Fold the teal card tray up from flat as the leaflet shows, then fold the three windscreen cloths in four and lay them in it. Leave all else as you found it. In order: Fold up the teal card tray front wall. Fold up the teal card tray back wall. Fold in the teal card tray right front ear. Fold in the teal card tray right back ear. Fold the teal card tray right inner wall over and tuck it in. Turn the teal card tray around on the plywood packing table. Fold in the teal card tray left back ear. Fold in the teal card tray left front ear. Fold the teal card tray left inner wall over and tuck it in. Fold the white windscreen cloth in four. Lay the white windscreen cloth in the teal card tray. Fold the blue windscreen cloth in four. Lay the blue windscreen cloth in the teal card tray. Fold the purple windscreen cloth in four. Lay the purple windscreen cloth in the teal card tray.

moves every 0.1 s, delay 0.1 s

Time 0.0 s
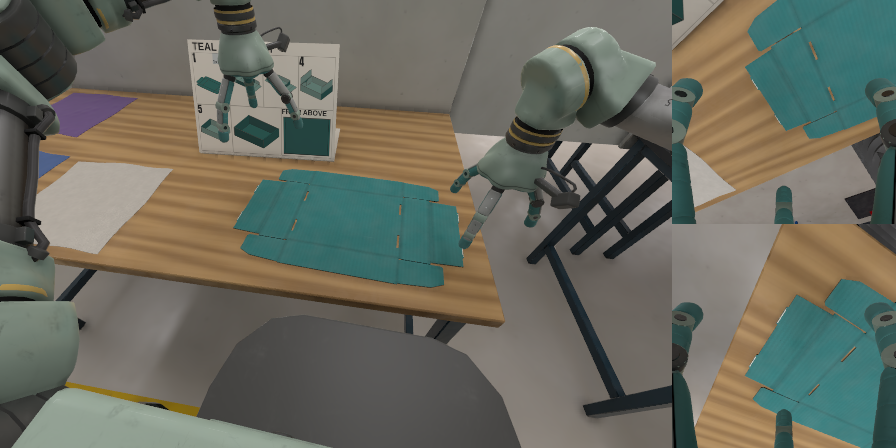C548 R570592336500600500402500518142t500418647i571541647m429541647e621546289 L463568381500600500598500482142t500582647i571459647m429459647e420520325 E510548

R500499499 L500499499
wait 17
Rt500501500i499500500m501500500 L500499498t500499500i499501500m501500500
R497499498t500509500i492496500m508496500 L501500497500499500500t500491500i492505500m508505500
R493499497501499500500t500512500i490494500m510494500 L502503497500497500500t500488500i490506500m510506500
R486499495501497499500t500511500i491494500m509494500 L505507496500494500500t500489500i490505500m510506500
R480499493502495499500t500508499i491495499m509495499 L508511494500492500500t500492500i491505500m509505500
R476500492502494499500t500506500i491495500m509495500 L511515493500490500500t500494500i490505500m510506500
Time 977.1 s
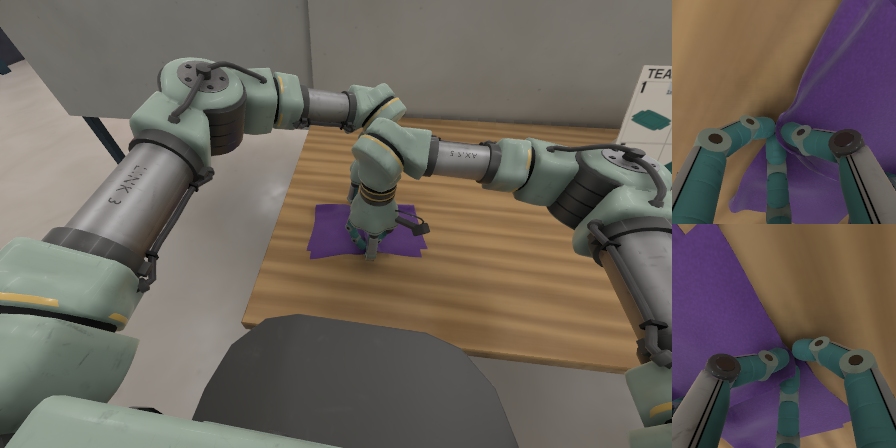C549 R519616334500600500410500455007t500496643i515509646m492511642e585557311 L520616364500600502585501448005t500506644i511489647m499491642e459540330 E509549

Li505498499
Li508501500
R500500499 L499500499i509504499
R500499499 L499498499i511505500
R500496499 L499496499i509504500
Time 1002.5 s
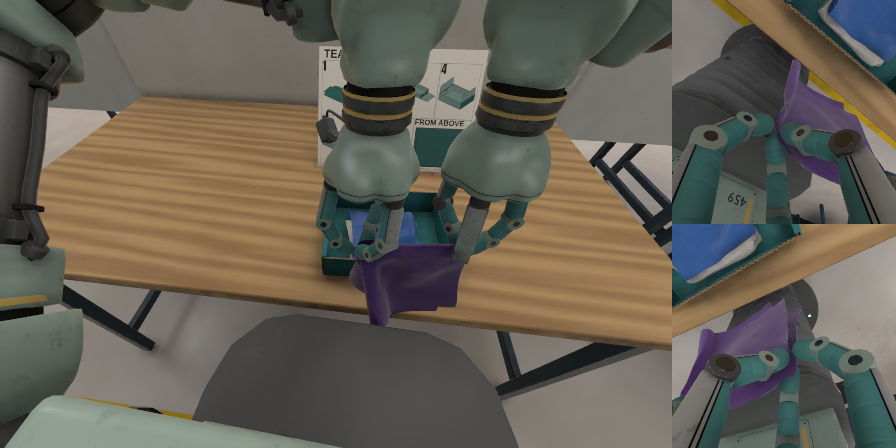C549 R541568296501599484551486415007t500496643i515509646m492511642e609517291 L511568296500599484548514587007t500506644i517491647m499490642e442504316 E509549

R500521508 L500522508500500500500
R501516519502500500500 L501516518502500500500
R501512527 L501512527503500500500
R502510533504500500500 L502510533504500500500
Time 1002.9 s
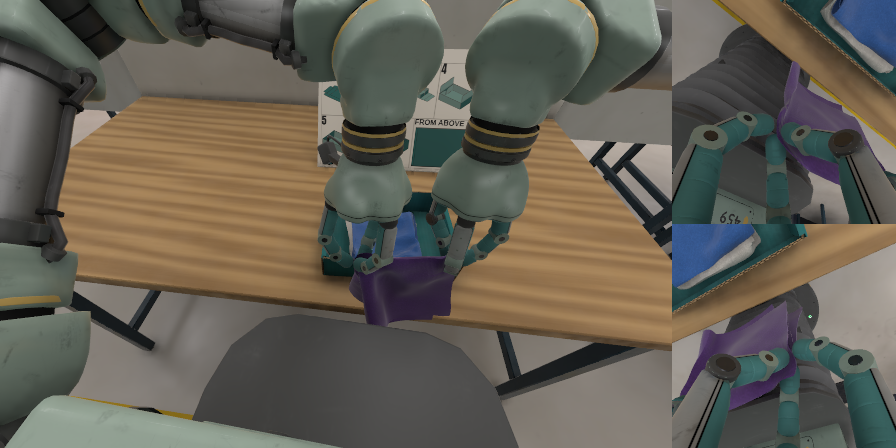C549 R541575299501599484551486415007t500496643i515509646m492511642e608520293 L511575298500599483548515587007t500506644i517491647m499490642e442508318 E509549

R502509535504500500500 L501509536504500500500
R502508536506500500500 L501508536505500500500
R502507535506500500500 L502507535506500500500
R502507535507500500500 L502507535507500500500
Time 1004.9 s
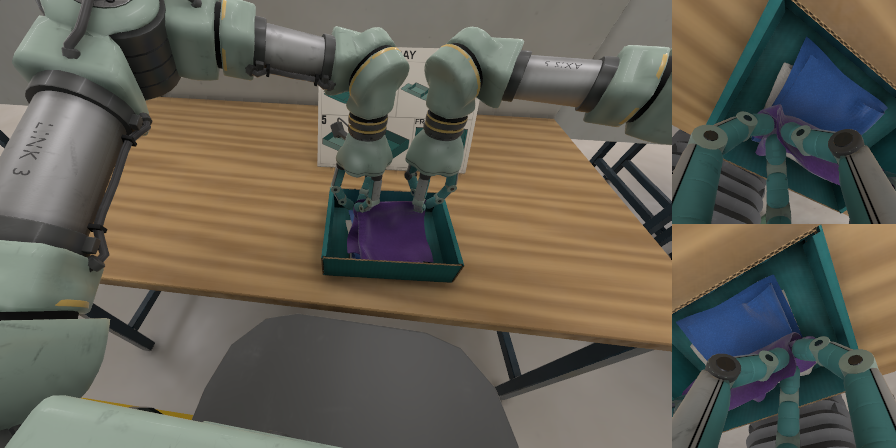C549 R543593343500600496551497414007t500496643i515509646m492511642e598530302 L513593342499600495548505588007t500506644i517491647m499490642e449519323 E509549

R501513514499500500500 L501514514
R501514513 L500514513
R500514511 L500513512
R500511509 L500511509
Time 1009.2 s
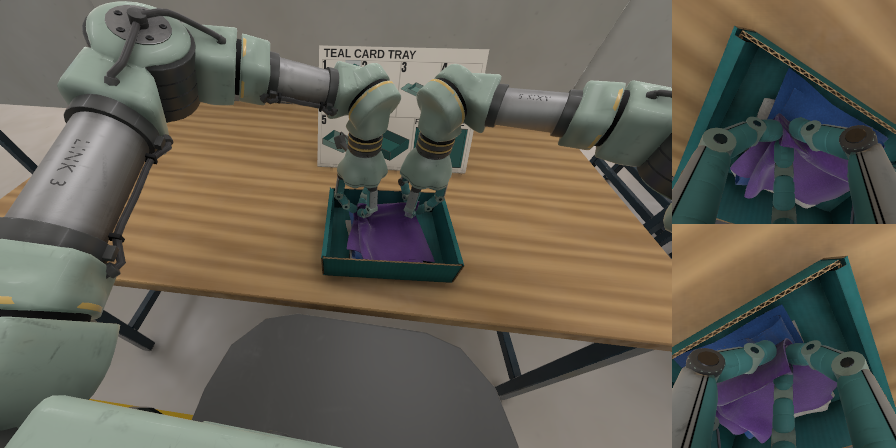C549 R544602349500600500547500412009t500483645i509505645m491505645e598535303 L514603349499600500552500585008t500514646i509495645m490494645e450525325 E509549

R502473498t500499501i501501501 L497474498
R504469494 L494469495500501500500m499499501
R507466491 L491466493
R509463488500501500500t500499500i507504501m493504501 L489462490t500504500i506496501m495497501
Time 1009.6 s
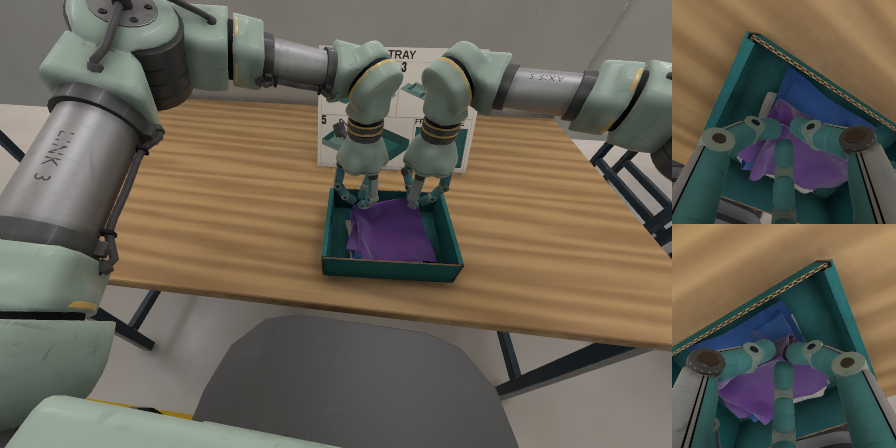C549 R545595348500600500546501411011t500482646i510506646m491505646e598530302 L513595349500600500552500585011t500515646i510494645m488493646e449519323 E509549

R510462486t500499500 L487462488500501500500
R509466487 L489466489
R507473489 L490474491i503499501
R504483493 L494483494
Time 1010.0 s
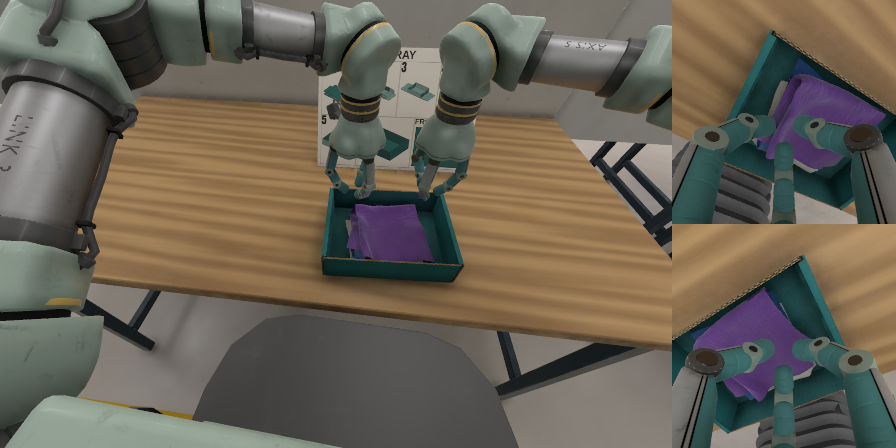C549 R548584345500600501545501411021t500481646i516509646m484509646e601524298 L510584346500600500553500585021t500519646i515491646m484490646e445513320 E509549

hold
hold
R500498498
hold
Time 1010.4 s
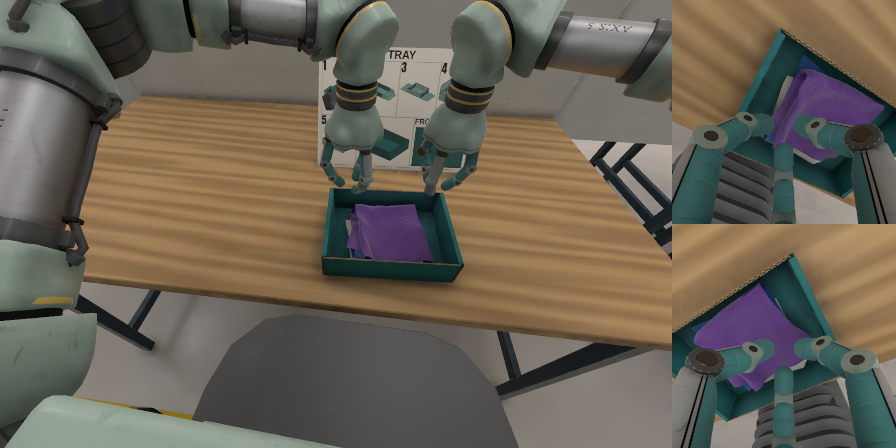C549 R549581344500600500545500411022t500481646i516509647m484509647e602522298 L509581346500600500553500585022t500519646i517491647m483490646e444512320 E509549

hold
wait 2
R502497498500501500500 L500499498500503500500t500507500i506496500m494497500
R506496497 L500500497500505500500
R512493494 L502500495501510500500
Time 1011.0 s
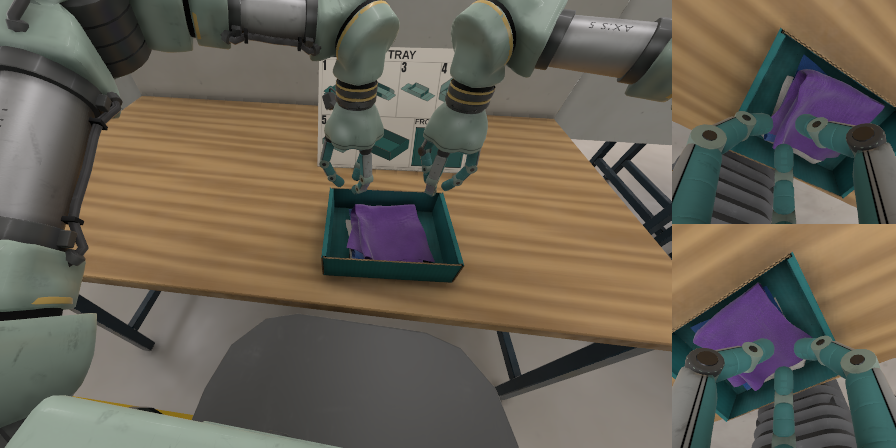C549 R549581344500600500545500411022t500481646i516509647m484509647e602522297 L509581345499600500555500584031t500524646i520488647m480488646e444511320 E509549

R517490490500502500500 L503501494502515501500
R522488488 L504502492503519501500
R525487486500503500500 L504502491503521502500
R525488485 L504503491503522502500
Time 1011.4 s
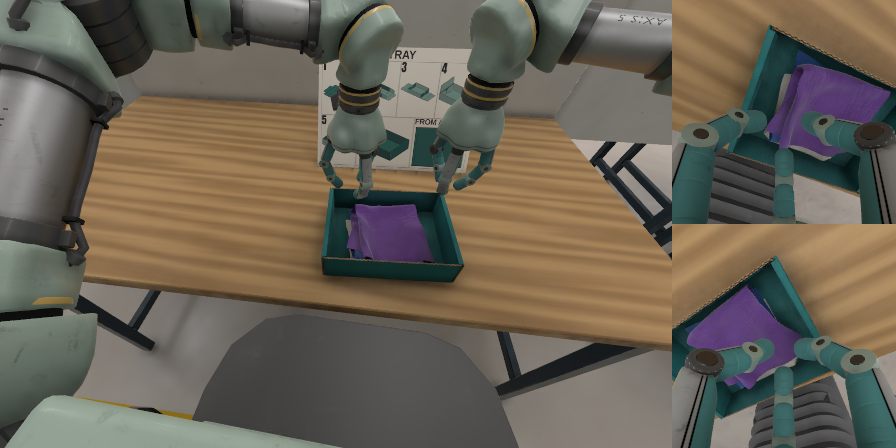C549 R555578341500600500543500410022t500481646i517509647m484509647e607521293 L510582344499600502568499573036t500526646i522487647m478487646e445511319 E509549

R525487484500503500500 L504504491503522501500
R525488484 L504505491503523501500
R525488483500503499500 L504505491503523501500
R524488483 L504505490503523501500
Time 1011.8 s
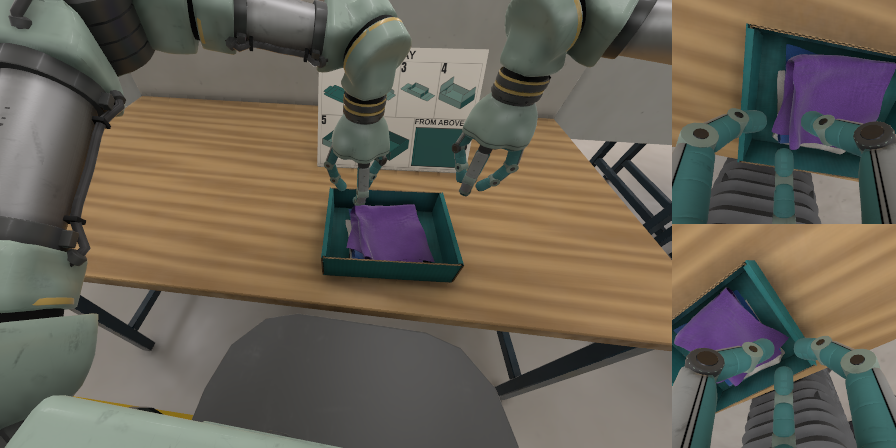C549 R563575337500600500541501409022t500481646i517509647m484509647e614519288 L511584341498600506583499555036t500526646i523487647m477487646e446511319 E509549

R524489482500503499500 L504506491503522502500
R524490482 L504506491503522502500
R523490482499503500500 L503507491503522502500
R523490481 L503507490503522502500
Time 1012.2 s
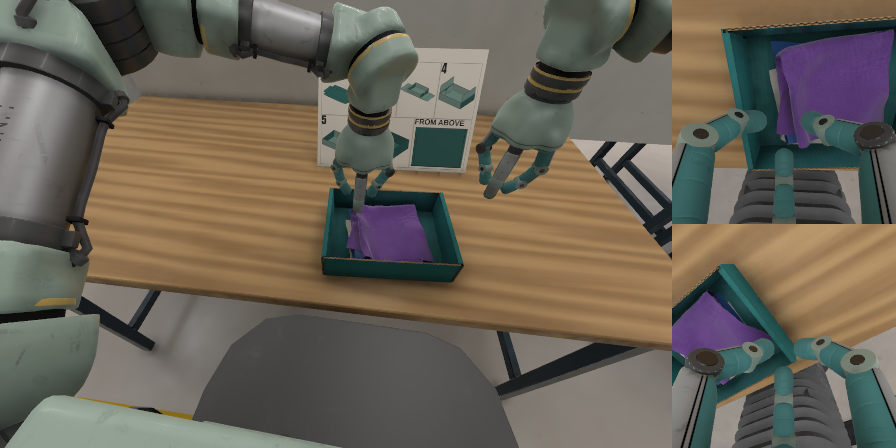C549 R570572332500600500538500408022t500481646i517509647m484509647e619518281 L513586339498600509594499535036t500526646i523487647m477487646e447511319 E509549

R522491480500503500500 L503508490503522503500
R522491479500503500500 L503508490503523503500
R522492479500503500500 L503509490503522504500
R521492478500503500500 L503510490503523504500
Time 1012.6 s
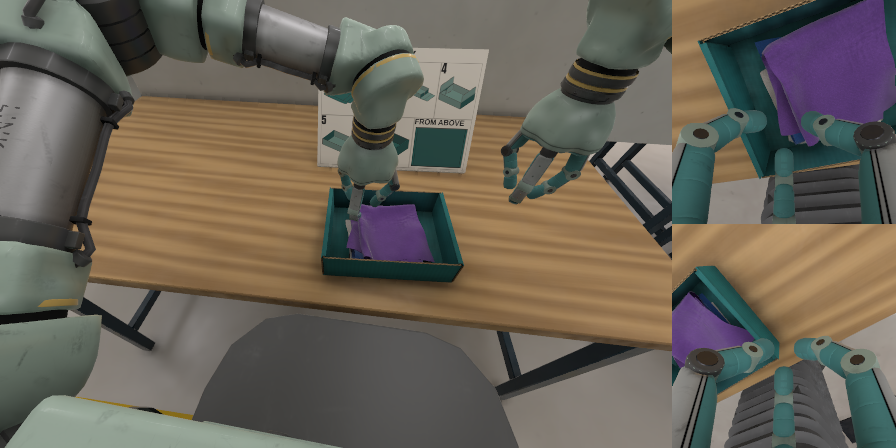C549 R577570326500600500536500407022t500481646i517509647m484509647e625518275 L514589337497599513599502512036t500526646i523487647m477487646e448511319 E509549

R521492478500503500500 L503511491503522504500
R520492477500503500500 L502512490503522504500
R520492476500503500500 L502513490503522504500
R519493476500503500500 L502513490503522503500
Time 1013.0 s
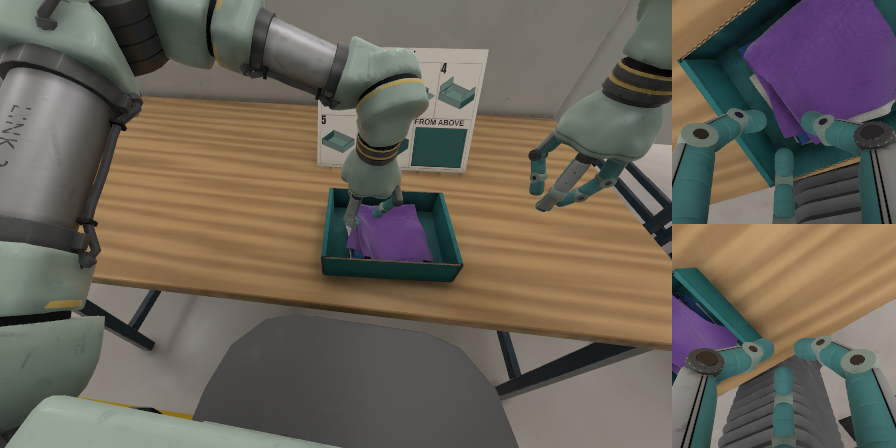C549 R584568320500600501533501405022t500481646i517509647m484509647e630518267 L515592334496599517599506489036t500526646i523487647m477487646e451511320 E509549

R518494476500503500500 L502513490502521503500
R514495480 L502510492502517503500
R510496485499502499500 L501508494501512502500
R505497491 L500504496501507501500
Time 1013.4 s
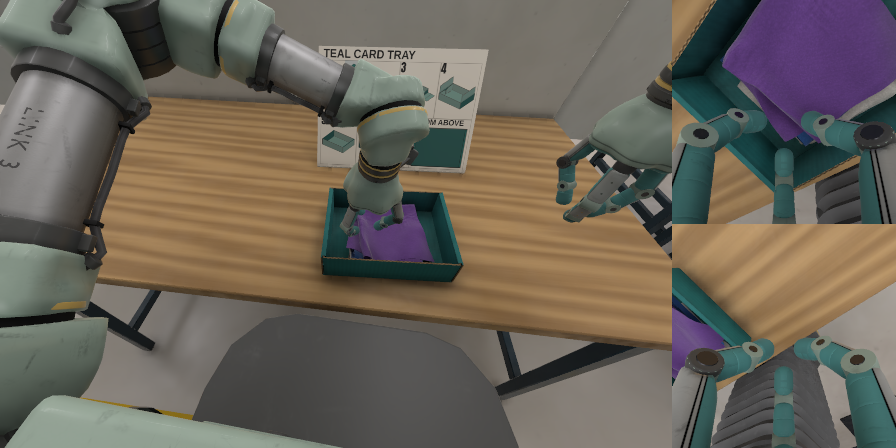C549 R589567314499600501530501405022t500481646i517509647m484509647e634519261 L516596332496598520595510470036t500526646i523487647m477487646e453512320 E509549

hold
L499500499
R499498498500500500500
hold
hold
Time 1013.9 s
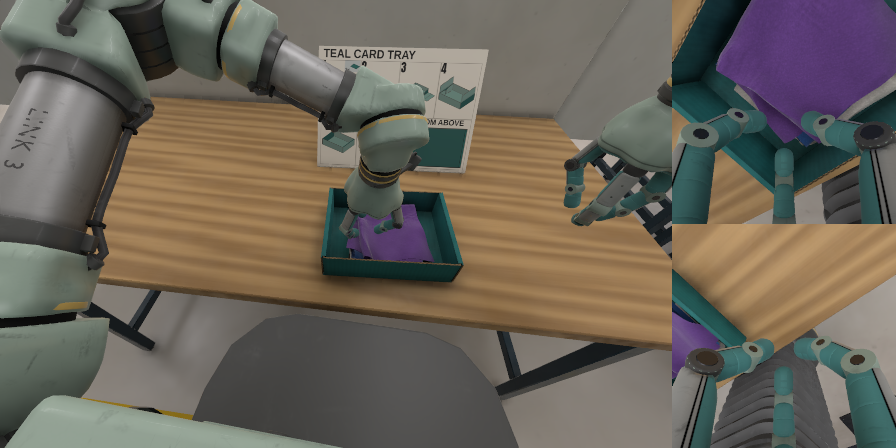C549 R590567313500600500530500404022t500481646i517509647m484509647e635519260 L516597332497598520594510467036t500526646i523487647m477487646e453512320 E509549

L499500498501500500500
L499503497502500500500
L499507496505500501500
L499510494507500501500
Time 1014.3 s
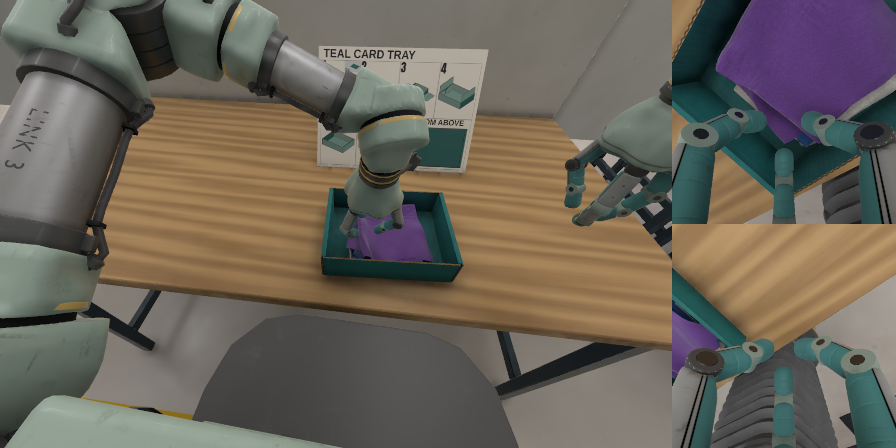C549 R590566313500600500530500404022t500481646i517509647m484509647e634519260 L516597332496598521594510468036t500526646i523487647m477487646e453512320 E509549

L500513494509500502500
L500514494510500502500
L500515495508500501500
L499515496506500501500
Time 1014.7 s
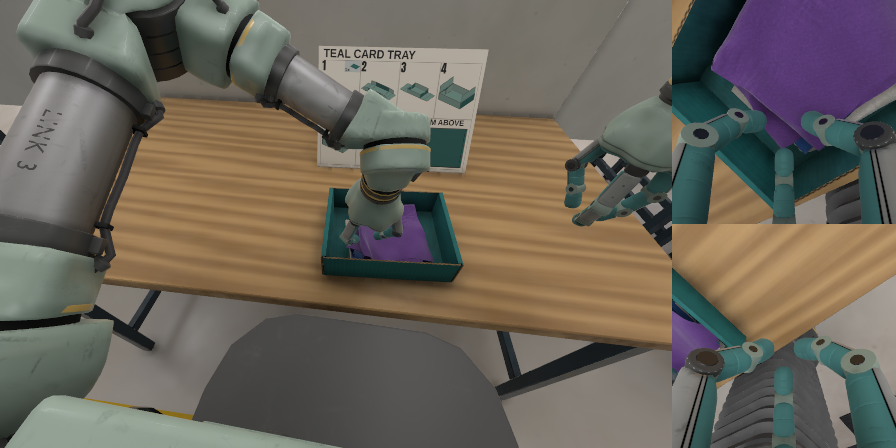C549 R590566313500600500530500404022t500481646i517509647m484509647e635519260 L516601330494595529594515469036t500526646i523487647m477487646e458512320 E509549

R499499500 L499515498
L499514499
L498512499
L499508499
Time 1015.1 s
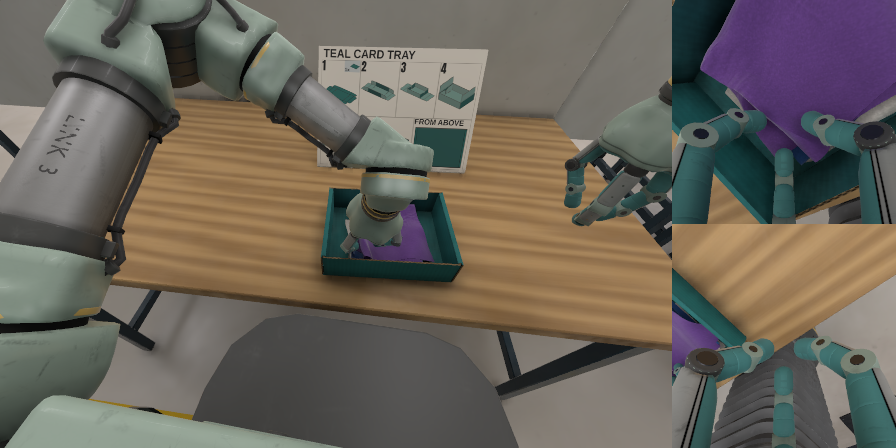C549 R590567313500600500530500404022t500481646i517509647m484509647e634519260 L516606330494594533594517469036t500526646i523487647m477487646e460515321 E509549

L499505499
hold
hold
hold
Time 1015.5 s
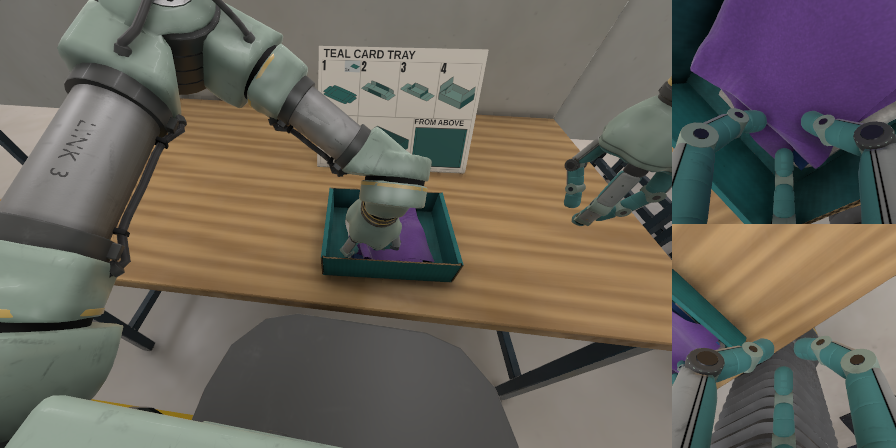C549 R590567313500600500530500404022t500481646i517509647m484509647e634519260 L516608330494594533594517469036t500526646i523487647m477487646e461516321 E509549

hold
Lt500493502m505503501
Lt500491501m508505499
Lt500490500m509505498
Lt500486496m510505496
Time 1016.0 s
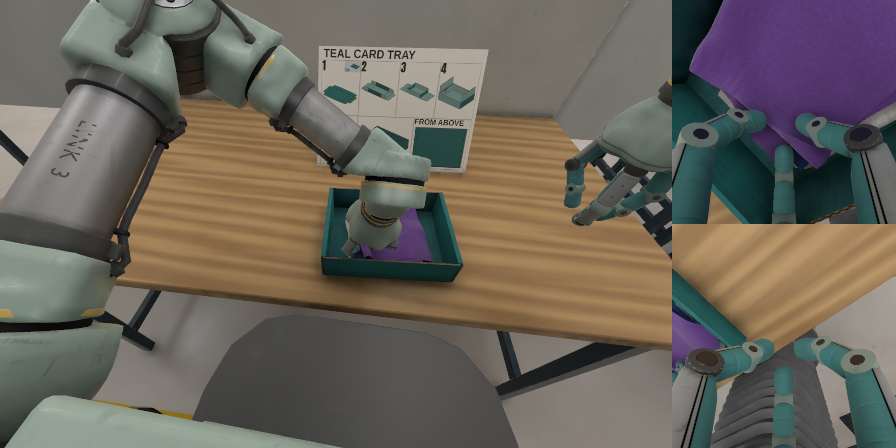C549 R590567313500600500530500404022t500481646i517509647m484509647e634519260 L516608330494594533594517469026t500518647i523487647m484491646e461516321 E509549

Lt500486496m509505497
Lt500486495m509505497
Lt500489496m508505497
Lt500491496m508506496
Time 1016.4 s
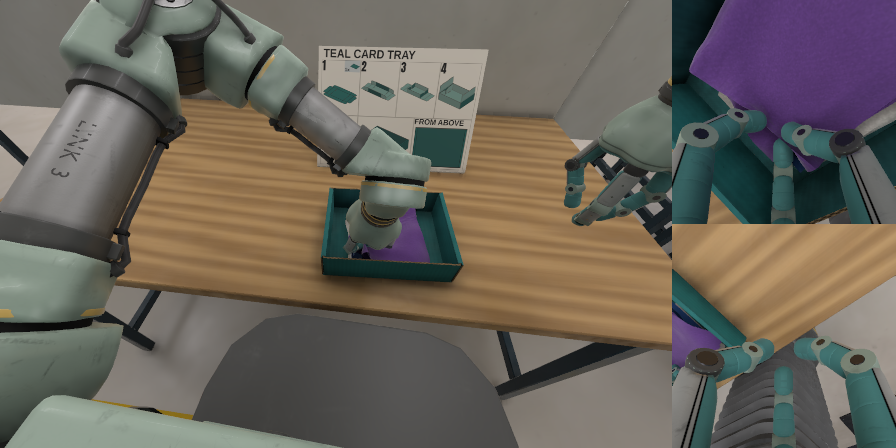C549 R590567313500600500530500404022t500481646i517509647m484509647e634519260 L516608330494594533594517469013t500505644i523487647m491493644e461516321 E509549

hold
Lm508507496
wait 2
L498498499500501500500m509507495
L498497500
L497495501500502501500
L496494502501503501500
L495494502501504502500
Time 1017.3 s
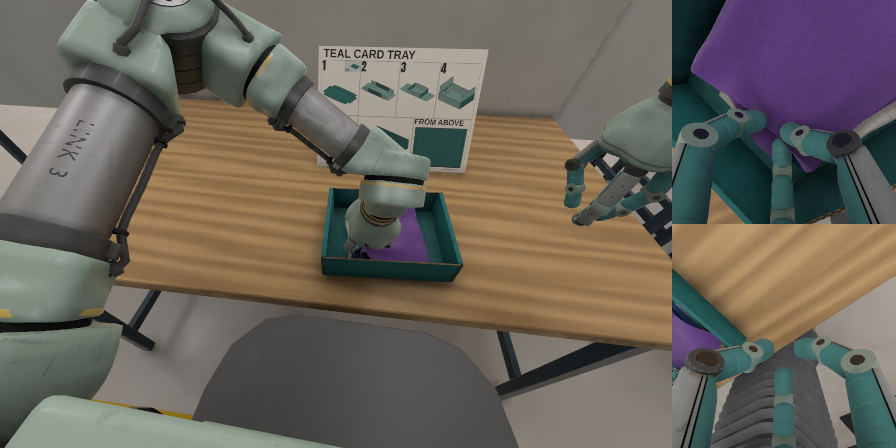C549 R590567313500600500530500404022t500481646i517509647m484509647e634519260 L516608330494594533593517468012t500505645i523487647m491493645e460515321 E509549

L495495503500505502500
L494497503500505502500
L494498504500505502500
L493499504500506502500
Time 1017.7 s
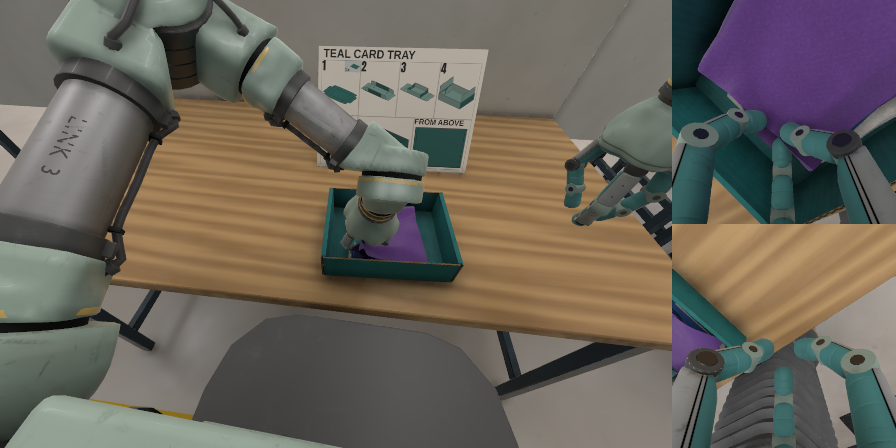C549 R590567313500600500530500404022t500481646i517509647m484509647e634519260 L515607331493594534591519464012t500505645i523487647m491493645e459514321 E509549

L493499504500506503500
L493499505500507503500
L493499505500506503500
L493499505500506503500
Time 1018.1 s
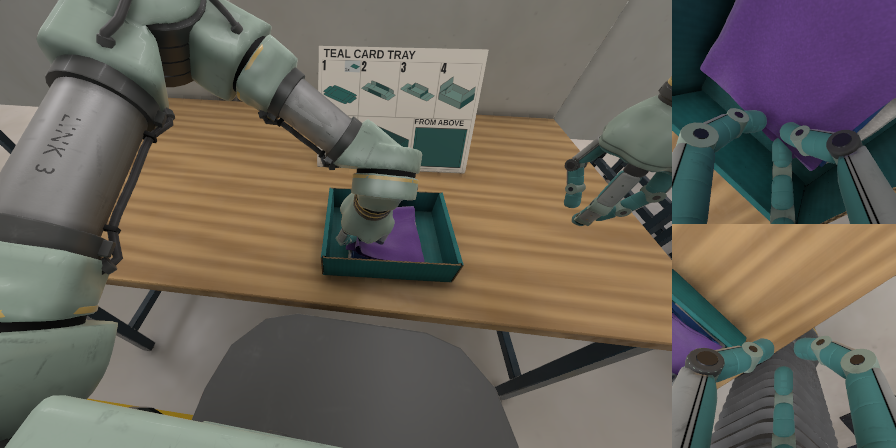C549 R590567313500600500530500404022t500481646i517509647m484509647e634519260 L513607333493594534588522458012t500505645i523487647m491493645e458513321 E509549

L492499505500506502500
L493499504500505502500
L494499503
L496500502500502501500
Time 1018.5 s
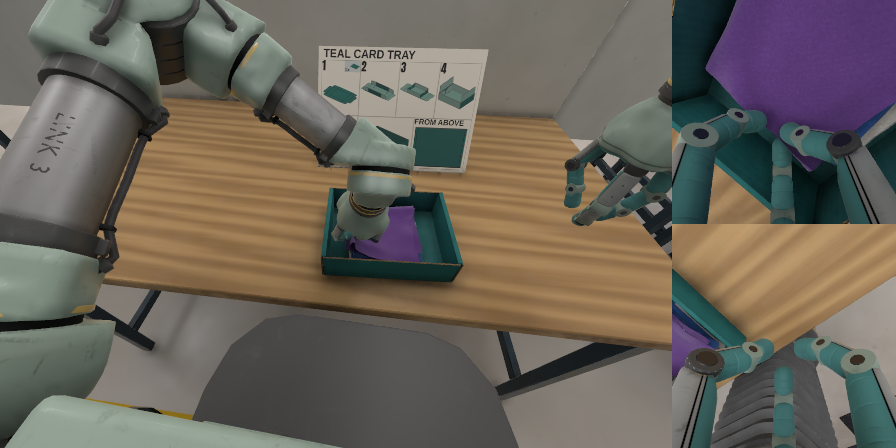C549 R590567313500600500530500404022t500481646i517509647m484509647e634519260 L511607335492594534585524453012t500505645i523487647m491493645e456513321 E509549

hold
L499499500
hold
hold
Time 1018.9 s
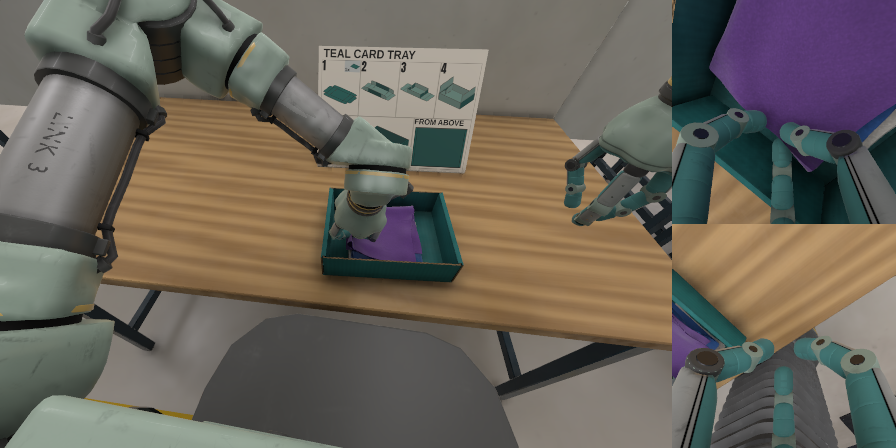C549 R590567313500600500530500404022t500481646i517509647m484509647e634519260 L510607335492594534584525452012t500505645i523487647m491493645e456513321 E509549

L500499498
hold
L501500497500499499500
L502500497
L504500496500498499500
L504500496
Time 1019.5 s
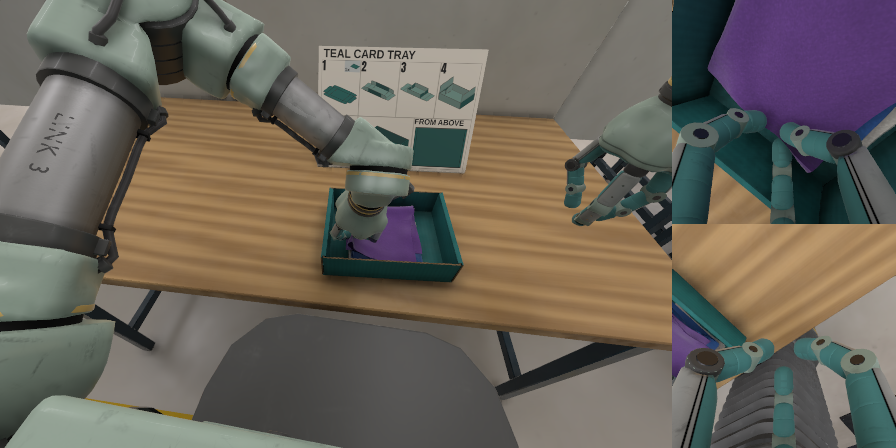C549 R590567313500600500530500404022t500481646i517509647m484509647e634519260 L511607335492594534585524452012t500505645i523487647m491493645e457513321 E509549

L505500495500498499500
L504500495
L504500495500498499500
L504500495
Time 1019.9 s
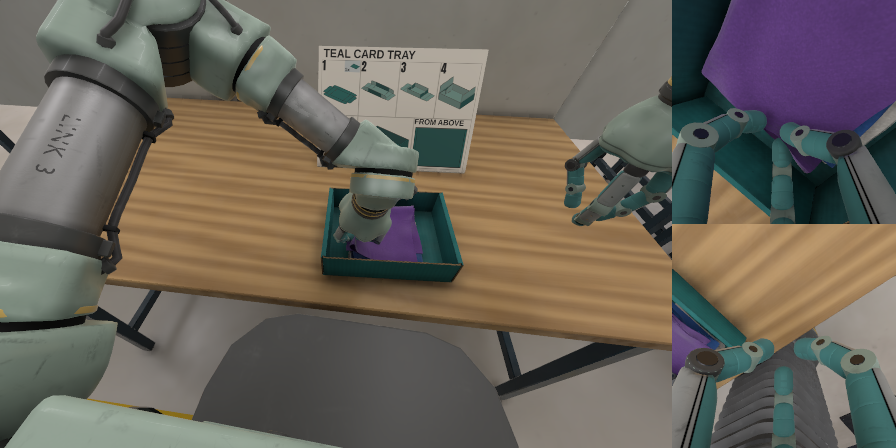C549 R590567313500600500530500404022t500481646i517509647m484509647e634519260 L513607333493594534586524454012t500505645i523487647m491493645e459514321 E509549

L505500495500498499500
L505500495500498499500
L505500496
L504500496501498499500
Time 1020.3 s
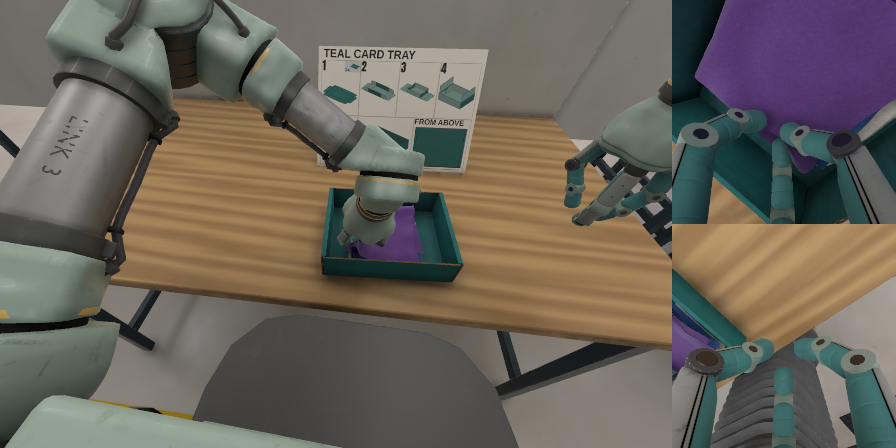C549 R590567313500600500530500404022t500481646i517509647m484509647e634519260 L514608332493594534587523456012t500505645i523487647m491493645e460514321 E509549

L504500496501498499500
L504500495501498499500
L504500495500498499500
L505500495500498499500
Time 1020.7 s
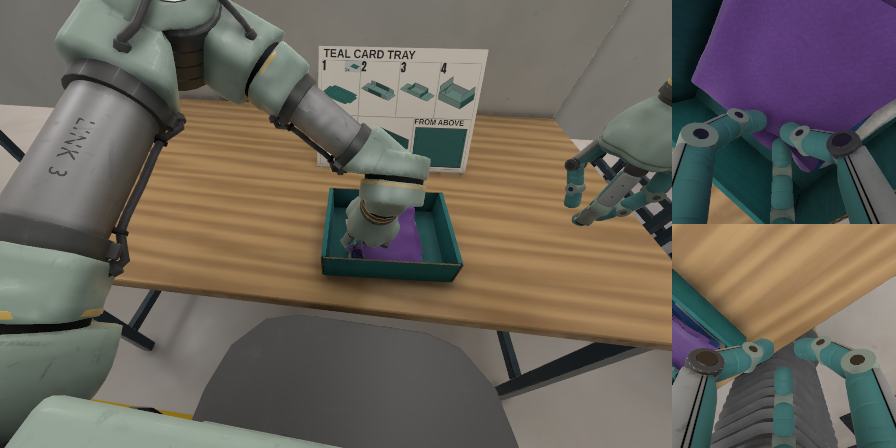C549 R590567313500600500530500404022t500481646i517509647m484509647e634519260 L516608331493594534588522458012t500505645i523487647m491493645e462515321 E509549

L505500495500498499500
L505500495500498499500
L504500496500498499500
L504500496500498499500
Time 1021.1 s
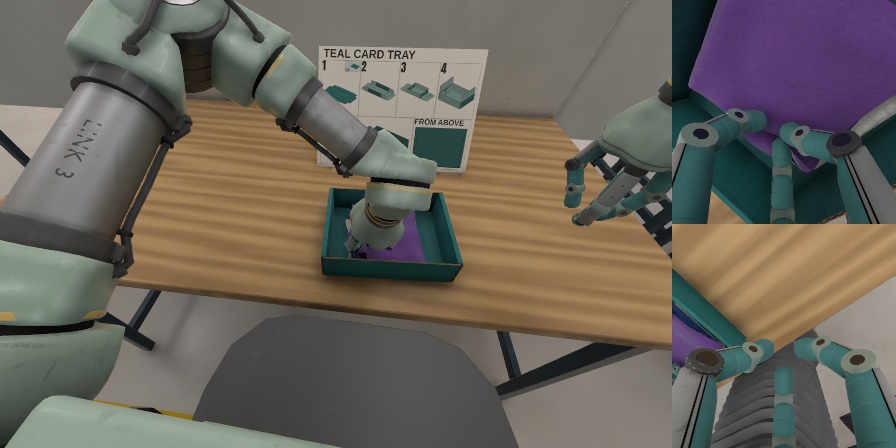C549 R590567313500600500530500404022t500481646i517509647m484509647e634519260 L518608330493594534589522459012t500505645i523487647m491493645e464515321 E509549

L504500496500498499500
L504500495
L504500495500498499500
L504500495
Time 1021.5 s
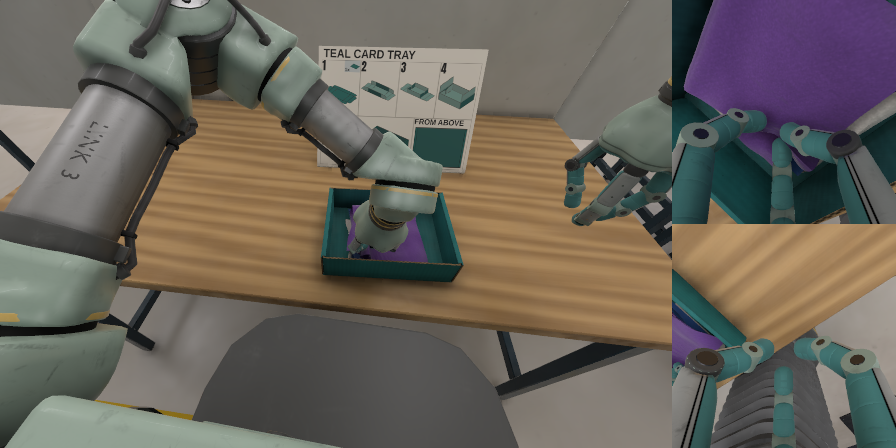C549 R590567313500600500530500404022t500481646i517509647m484509647e634519260 L519609329493594534590521461012t500505645i523487647m491493645e465516321 E509549

L503500496
L502499497500499499500
L501499498
hold
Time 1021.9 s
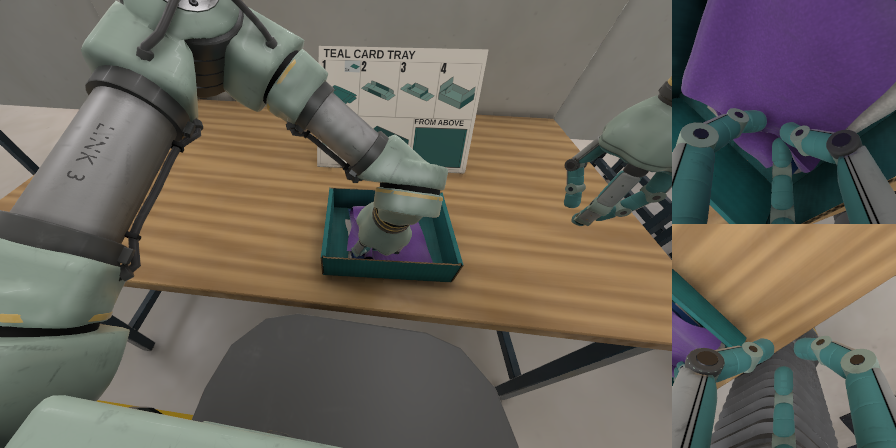C549 R590567313500600500530500404022t500481646i517509647m484509647e634519260 L520609328493594534590520462012t500505645i523487647m491493645e466516321 E509549

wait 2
L498499500
L497498500
L494497501
L492497502
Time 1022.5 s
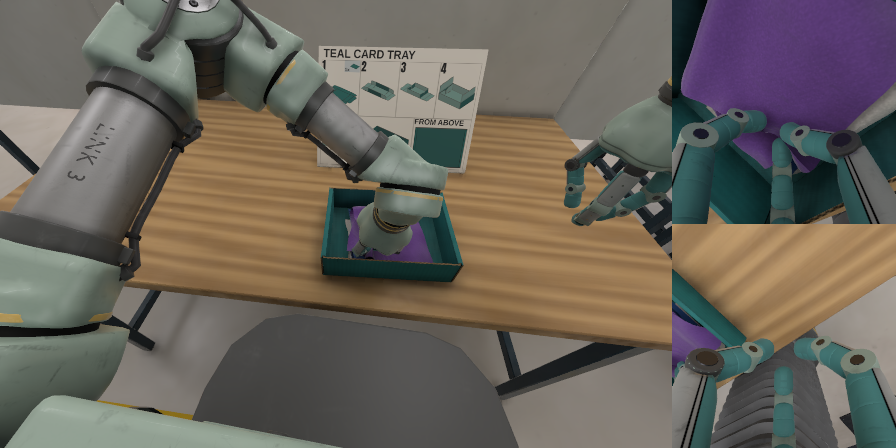C549 R590567313500600500530500404022t500481646i517509647m484509647e634519260 L520609328493594534591520463012t500505645i523487647m491493645e466516321 E509549

L490497503
L490497503
L491496503
L491496504
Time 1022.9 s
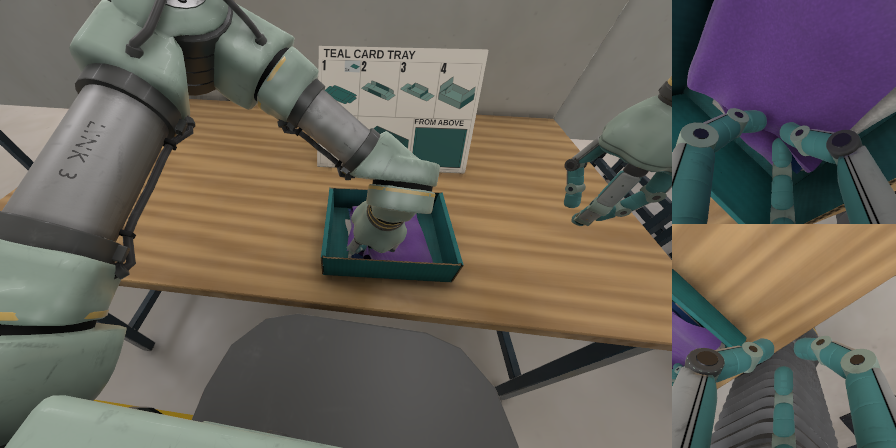C549 R590567313500600500530500404022t500481646i517509647m484509647e634519260 L518608329493594534591520463012t500505645i523487647m491493645e463516321 E509549

L492497504
L493497505
L494498505
L495498505
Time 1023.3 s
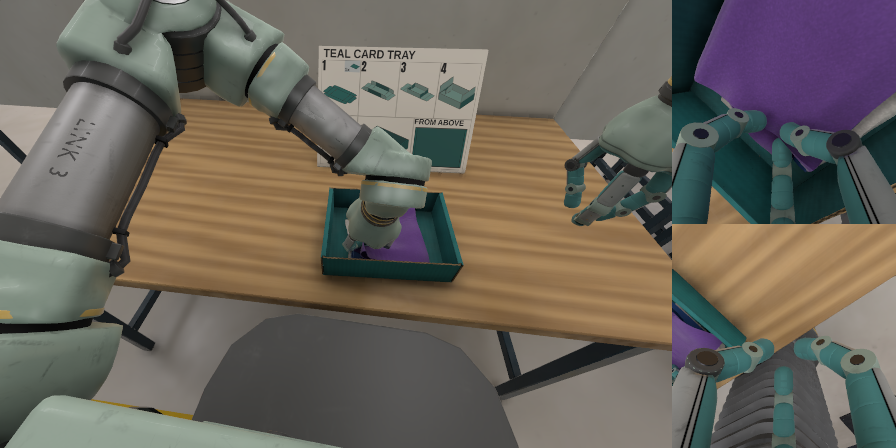C549 R590567313500600500530500404022t500481646i517509647m484509647e634519260 L516608331493594534591520462012t500505645i523487647m491493645e461515321 E509549

L496498505
L498498505
L499498505500501500500
L500499505
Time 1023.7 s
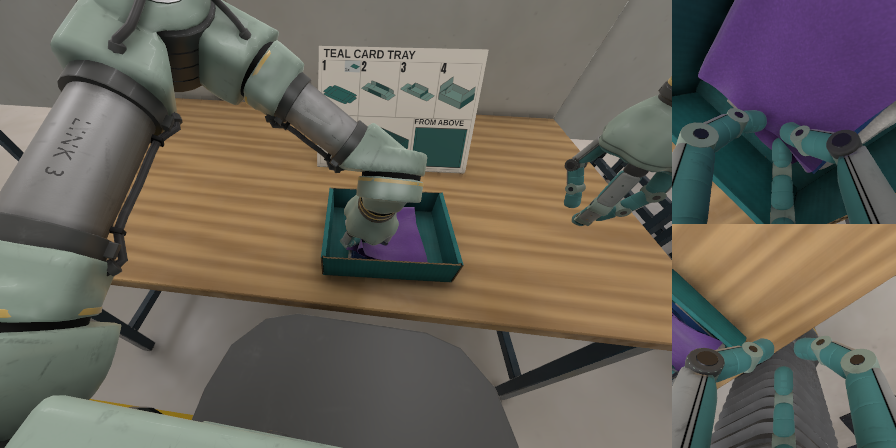C549 R590567313500600500530500404022t500481646i517509647m484509647e634519260 L515608333493594534590520462012t500505645i523487647m491493645e460515321 E509549

L500499506500502500500
L500499506
L500499507500502500500
L500499507
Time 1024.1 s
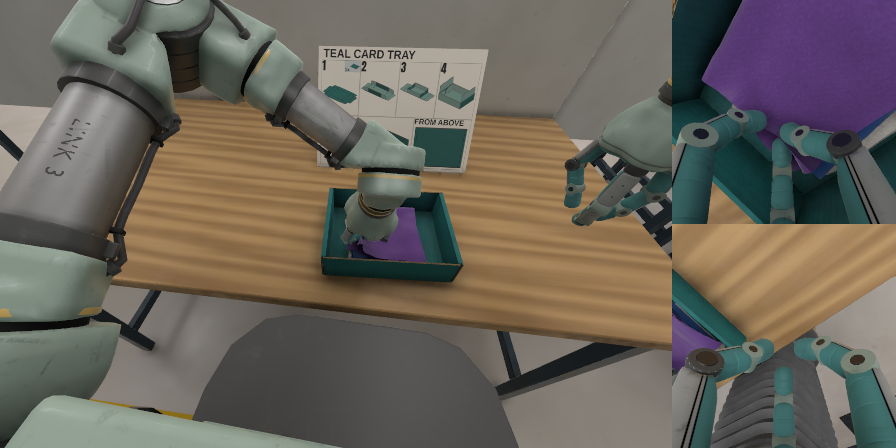C549 R590567313500600500530500404022t500481646i517509647m484509647e634519260 L515608335494594534590520461012t500505645i523487647m491493645e459515321 E509549

L500499506
L500499504501501500500
L500499502
hold
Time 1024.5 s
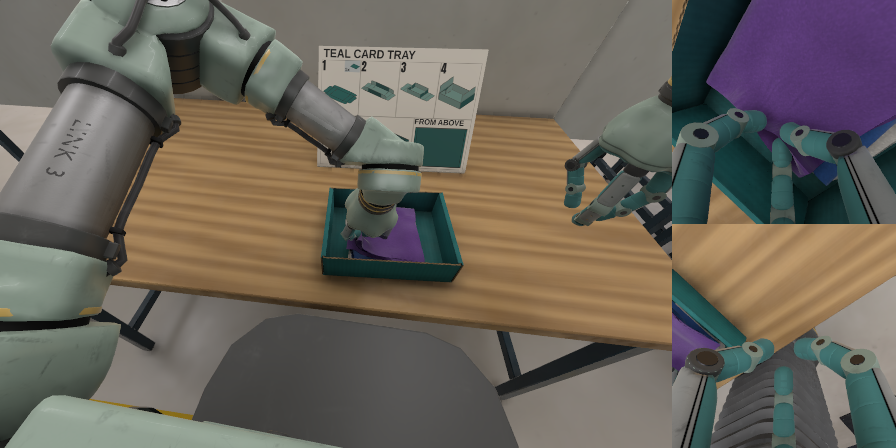C549 R590567313500600500530500404022t500481646i517509647m484509647e634519260 L516608337494594534589520460012t500505645i523487647m491493645e459516321 E509549

hold
hold
Lt500510501i494504500m492498502
Lt500524502i498501500m485494503
Lt500526502m483493503
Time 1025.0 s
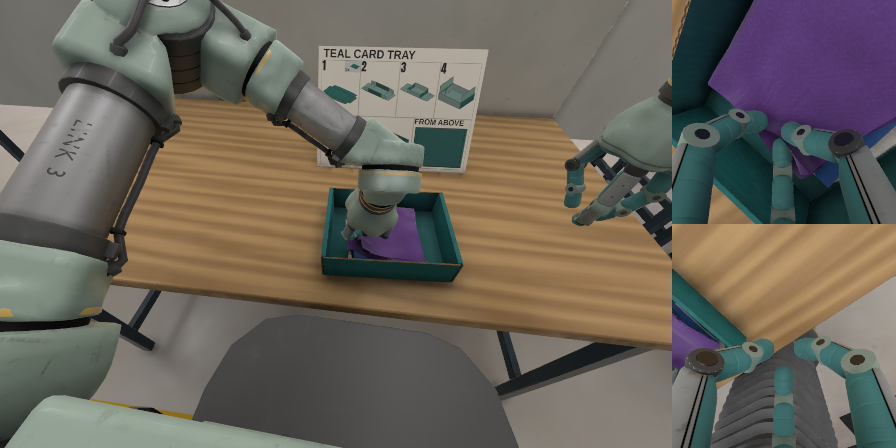C549 R590567313500600500530500404022t500481646i517509647m484509647e634519260 L516608337494594534589520460019t500514645i520489647m486492646e459516321 E509549

Lt500514501m491496501
Lt500501500m499499500
Lt500495500
hold
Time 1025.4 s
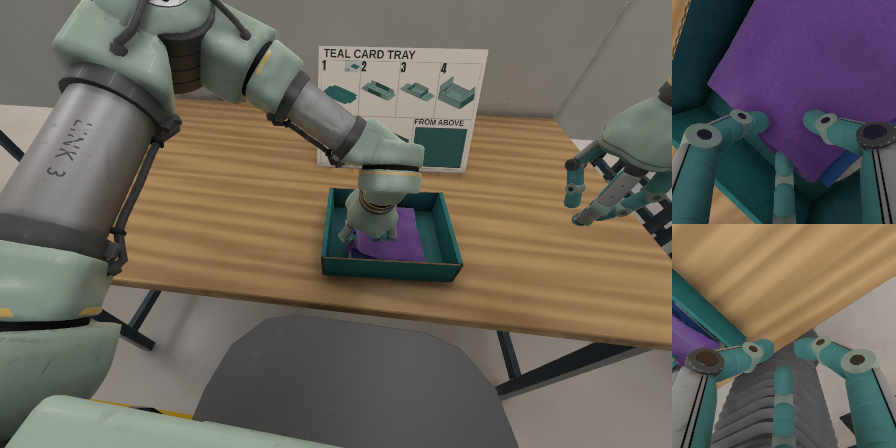C549 R590567313500600500530500404022t500481646i517509647m484509647e634519260 L516608337494594534589520460034t500526647i520488647m478488647e459516321 E509549

hold
hold
L499498499
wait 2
L499497499
hold
L499497499
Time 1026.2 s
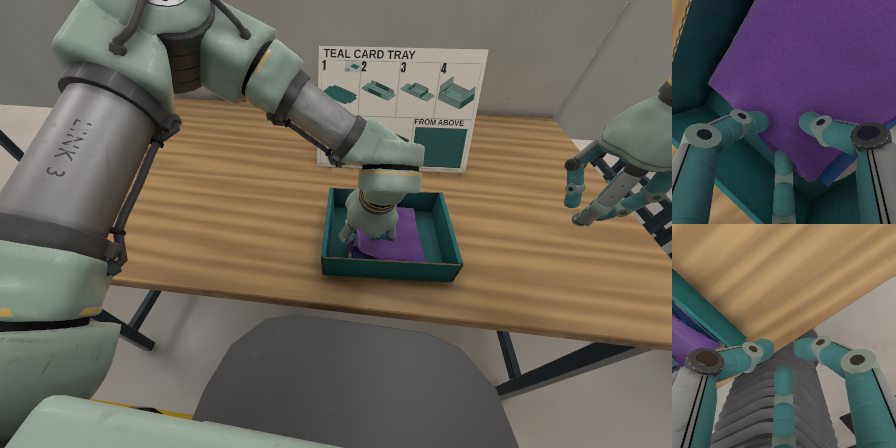C549 R590567313500600500530500404022t500481646i517509647m484509647e634519260 L516607337494594534589520460032t500524647i520488647m479488647e459515321 E509549

L499496499
L499495499
L499492499
L498489499e499492497
